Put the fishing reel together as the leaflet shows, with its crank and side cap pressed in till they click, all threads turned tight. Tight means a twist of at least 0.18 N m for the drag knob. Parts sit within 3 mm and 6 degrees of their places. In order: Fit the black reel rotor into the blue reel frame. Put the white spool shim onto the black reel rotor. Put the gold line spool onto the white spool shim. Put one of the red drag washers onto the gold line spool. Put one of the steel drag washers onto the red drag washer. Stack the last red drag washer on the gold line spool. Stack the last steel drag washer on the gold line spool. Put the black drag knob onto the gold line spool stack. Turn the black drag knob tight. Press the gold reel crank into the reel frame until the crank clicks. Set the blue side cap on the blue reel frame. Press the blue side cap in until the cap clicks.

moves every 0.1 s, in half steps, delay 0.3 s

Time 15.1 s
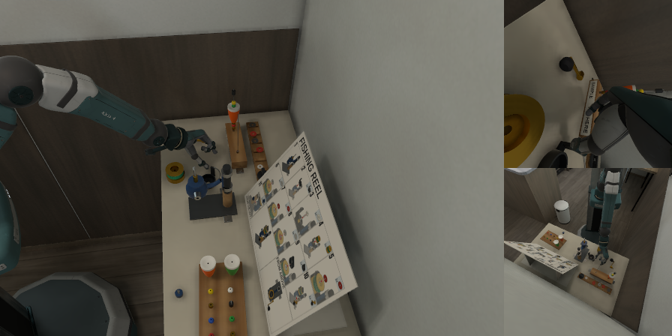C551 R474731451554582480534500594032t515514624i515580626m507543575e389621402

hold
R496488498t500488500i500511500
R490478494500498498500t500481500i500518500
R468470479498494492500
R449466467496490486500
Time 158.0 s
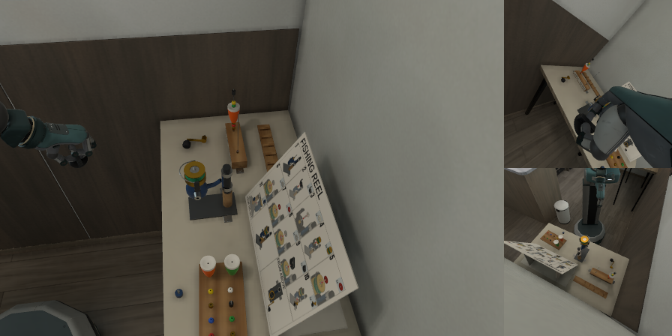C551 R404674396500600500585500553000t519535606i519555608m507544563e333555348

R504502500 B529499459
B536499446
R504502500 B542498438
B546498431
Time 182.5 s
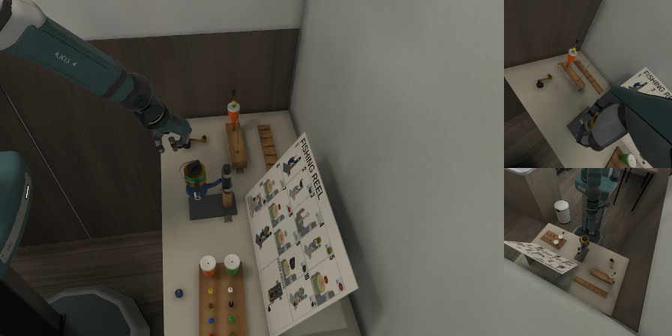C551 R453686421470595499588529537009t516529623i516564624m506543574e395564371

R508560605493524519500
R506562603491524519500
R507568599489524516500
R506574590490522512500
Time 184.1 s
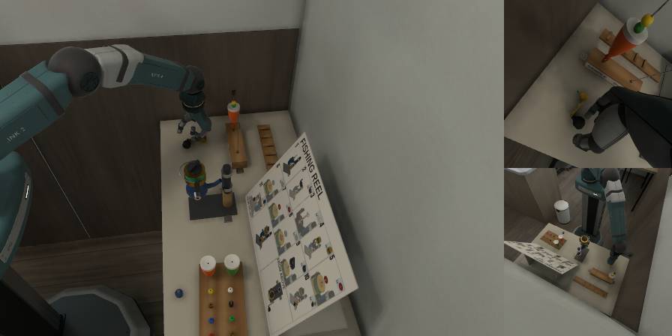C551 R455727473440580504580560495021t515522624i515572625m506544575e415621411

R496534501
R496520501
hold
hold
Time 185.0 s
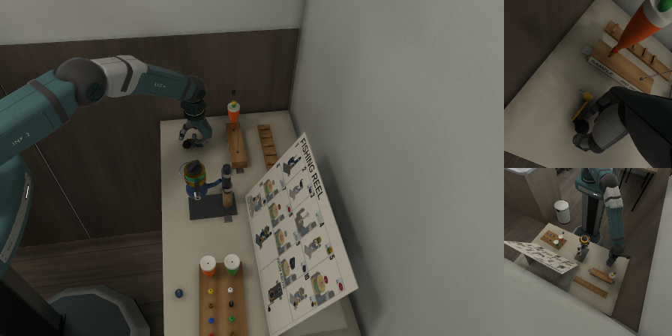C551 R455736473440580504580560495021t515522624i515572625m506544575e416628412

R500502500t500503500
Rt500503500i500496500
Rt500503500i500496500
R500500500500498500500t500504500i500496500
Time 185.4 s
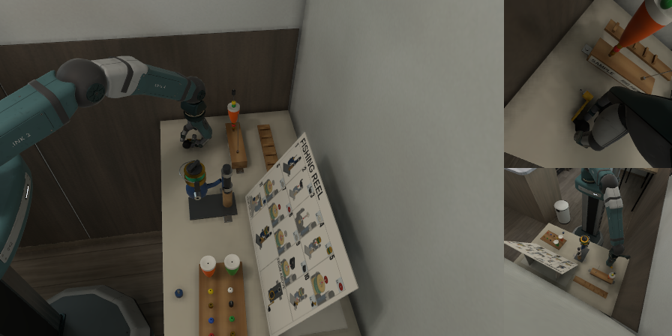C551 R455736473440580504580560495013t515527624i515567625m506544575e416629412

R500500502500488500500t500501500i500499500m500500499
R500500502500478500500t500506498i501495498m500500498
R499502504500464500500t500510497i501490497m500500497
R499502508500452500500t500511497i501490497m500500497
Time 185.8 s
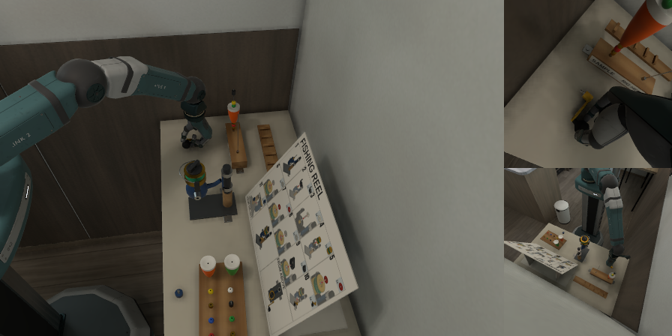C551 R455736473440580503580560497010t516529624i515564626m506544575e416629412

R499500508500446500500t500509498i501493498m500500497
R497500508500444500500t500506499i500497499m500500497
R497500508500444500500m500500497
R495502507500444500500m500500497
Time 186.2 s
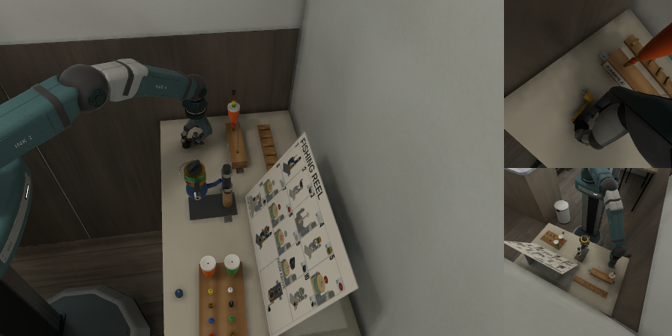C551 R455737474442580485577560520008t515530624i515562625m506544571e415633412

R495502507500444500500
R495502505500448500500
R497500504500458500500
R498502502500470500500
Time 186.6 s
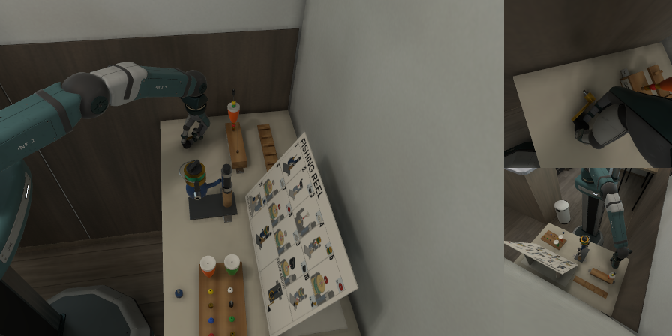C551 R455736474452580464564560547009t515530624i515563625m506544568e414638413

R498502502500484500500
hold
hold
R500502500500498500500
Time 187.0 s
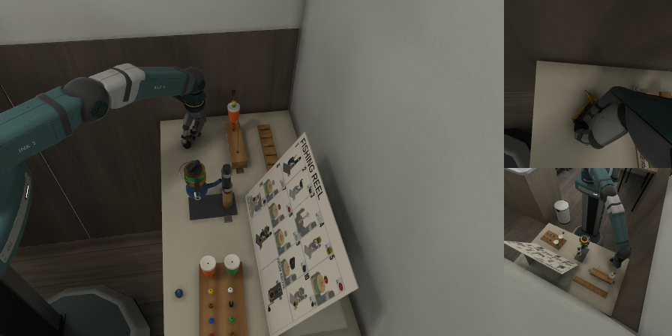C551 R454736475466580450545560566009t516530624i515562625m506544567e413642414

R498502500500494500500
R498502500500492500500
R498502500500492500500
R500502500500494500500
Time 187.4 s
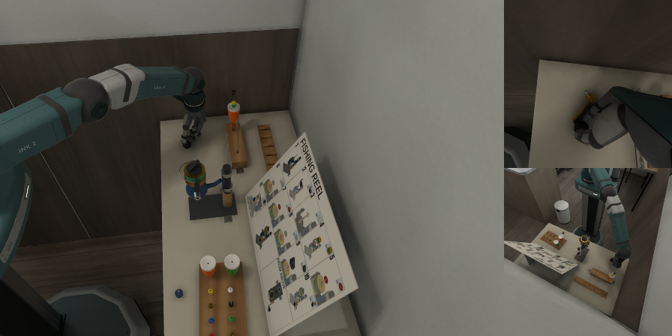C551 R454736475467580449543560567009t516530624i515562625m506544567e413643414

R500502500
hold
hold
Rt500503499i501498500
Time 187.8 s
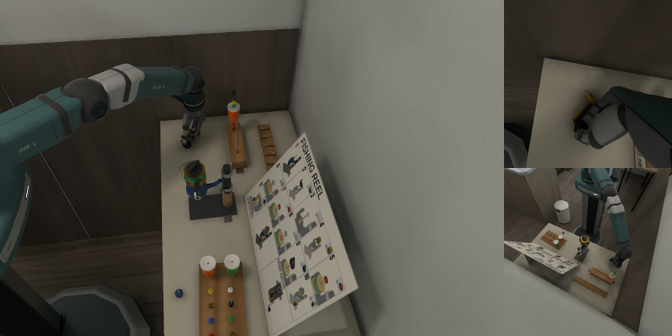C551 R454736475470580447539560570009t516530624i515562625m506544567e413643415

Rt501500500i500499500
Rt500498500i500502500
Rt500496500i500505500
Rt499494500i500507500m500500502
hold
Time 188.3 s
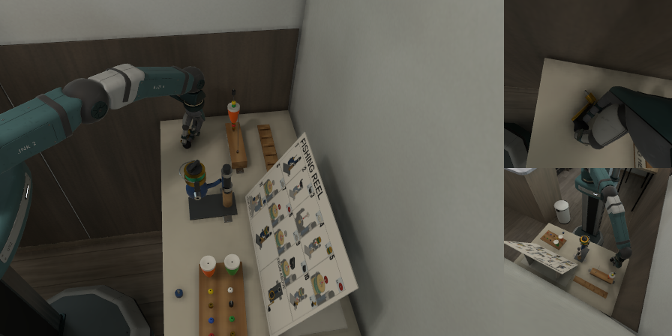C551 R454736475470580447539560570010t516529624i516563625m506544567e412643415

Rt499497500i499505501m500500502
Rt499499500i499506501m500500502
R500500500i499506501m500500502
R502498500i499507501m500500502
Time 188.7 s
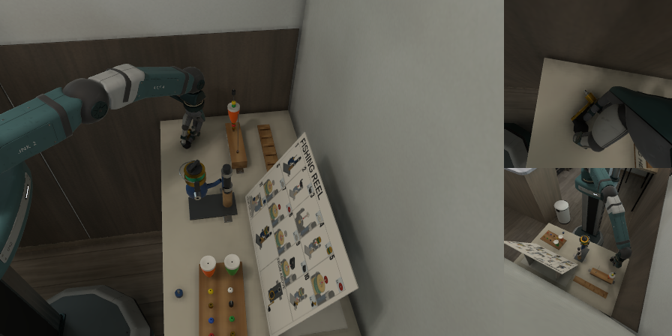C551 R454737475470580448539560569017t516523624i516567624m506544569e413643415

R503490505t500501500i499507501m500500502
R506476511i499506501m500500502
R508470514505506497500i499502500m500500502
R506474511510512492500i500498500m500500502
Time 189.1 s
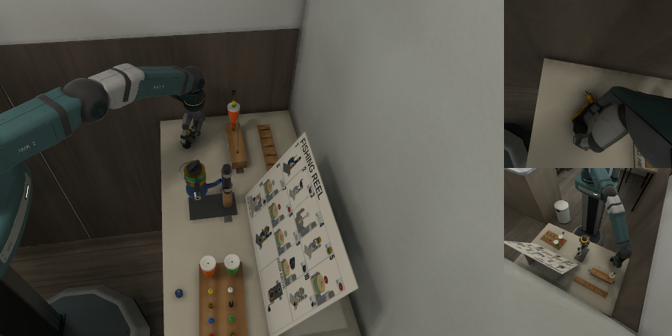C551 R454736475470580448539560569020t515522624i515570625m506544571e413643415

R504482511519520487500i501497500
R503486515529530483500
R501484516538536480500i500498500
R501480514544538479500
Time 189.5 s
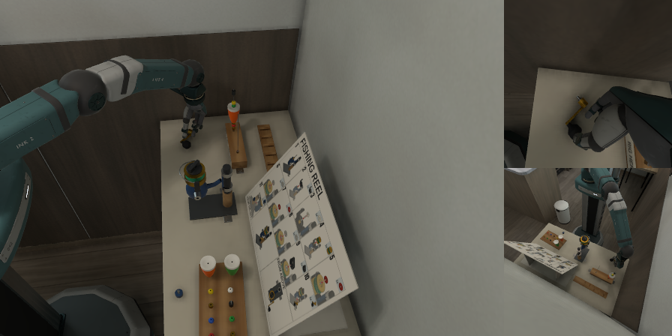C551 R456731478470584454546555570020t515523624i515573626m506543573e413638415

R504482513546534482500
R506486511546530484500
R505492507539524489500
R503498505526516492500
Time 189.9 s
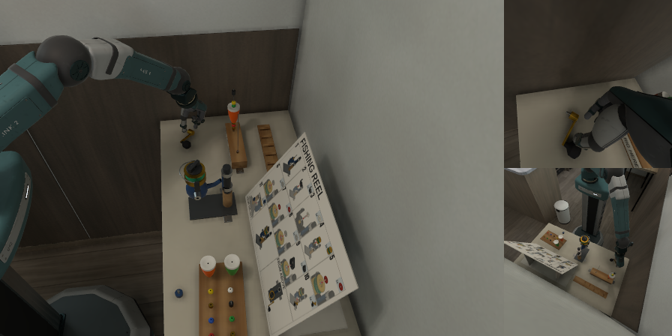C551 R457728483475596488570526566019t515523624i515571626m506544574e411616412

R501510504515508497500
R499522504
R497522504
hold
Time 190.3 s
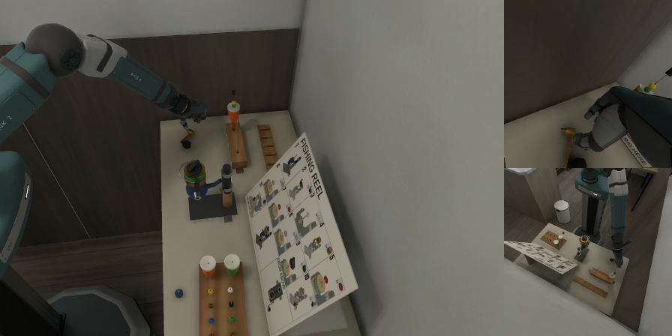C551 R458726485483597516582505558019t515523624i515571626m506544574e410609410

hold
R500500500
hold
R498506500t500503499i500496499
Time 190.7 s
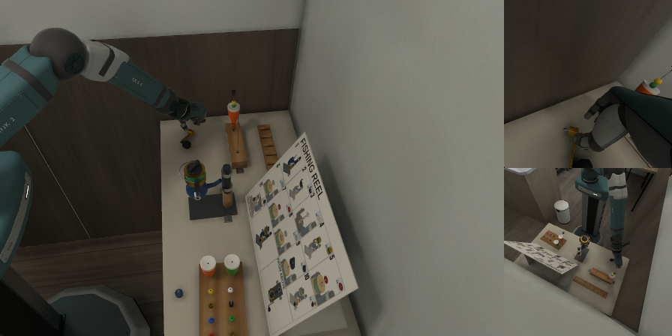C551 R457730486483597517582504557019t515523624i515571626m506544574e410612411

R496514501500498498500t501507499i501492499m500500498
R495524503t500502500i500497500m500500501
R493532505t500505499i500494499m500500499
R493532507500500500500t499497500i499503500m500500501
R495524505
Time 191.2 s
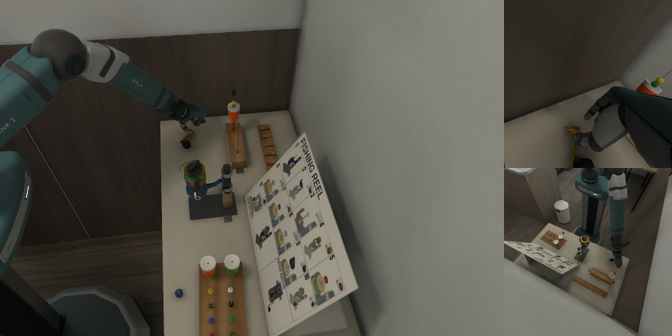C551 R457731486484597517581504558015t515526624i515568625m506544573e410613412

R498516502500500500500m500500501
R500506500t500499501
hold
hold
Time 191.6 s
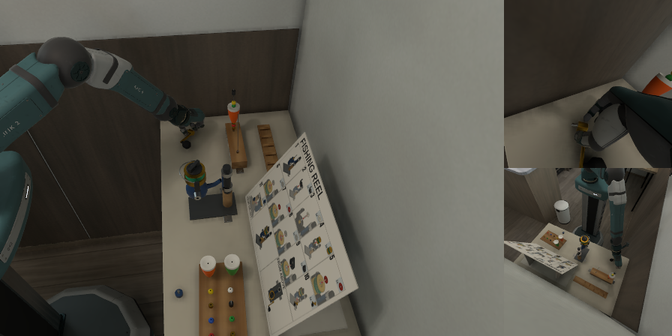C551 R456738487483597517581504559014t515526624i515567625m506543574e410618414

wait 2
Rt500506500i500496500
hold
Rt500506500i500496500
Rt500505500i500495500
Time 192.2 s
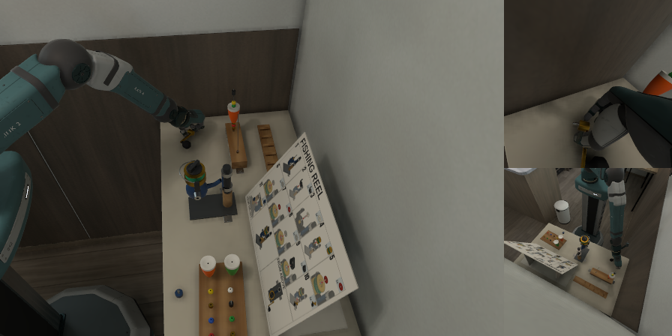C551 R456739487483597517581504559016t515525625i515568625m506543574e410619414

Rt500505500
Rt500501500i501495500
Rt502520492i503480493m500500499
Rt505540479i508463479m500500497
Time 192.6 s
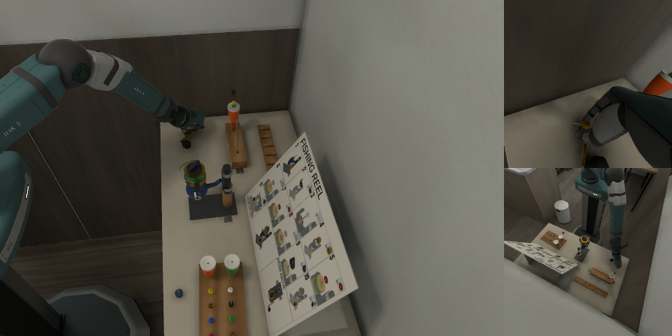C551 R456739487483597517581503559007t515532625i515564625m506543574e410619414

R500498500t509552464i512453464
R500486500m500500497
R498474498t509551464i512453464m500500497
R497472483502502500500t508547467i512450464m500500497
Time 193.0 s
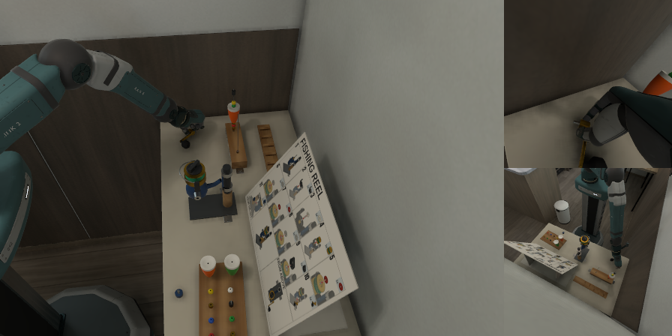C551 R456739487483597517581504559003t515535624i516561625m506544572e410619414

R494476464502508502500t507543469i513447462m500500497
R487478437505514505500t506540472i514444461m500500497
R480476409507518505500
R477476390507522505500t505539473i514443460m500500497
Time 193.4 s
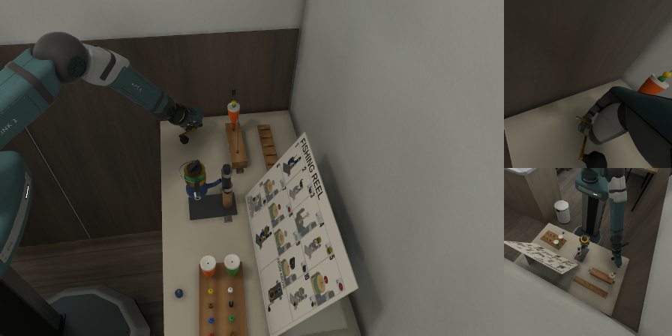C551 R455734485484597518582503557000t517543621i515568625m507544569e410614413

R474480382509524506500
R473482379509524506500
R475484378509524504500m500501498
R477488376510524502500
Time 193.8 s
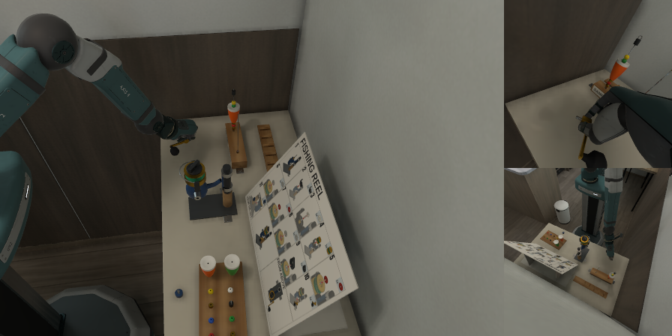C551 R451729465483595526589503545000t517543621i515568625m507544565e410602406

R481490377508524499500
R490492376507524497500
R500492376505524495500
R516492379501524494500t504539474
